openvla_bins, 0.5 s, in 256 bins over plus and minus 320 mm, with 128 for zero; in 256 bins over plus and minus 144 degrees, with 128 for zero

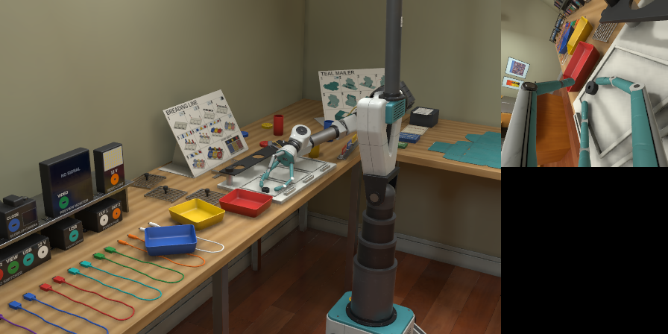R 66 61 2360, -47 64 -61, 19 75 63, 53, tips 0 -30 199, 28 17 199, -31 19 200. Base. Camera 1794, 0 -93 -35

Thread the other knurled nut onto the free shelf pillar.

128 128 129 146 132 118 70 128 128 128 128 128 128 130 126 128 128 128 128
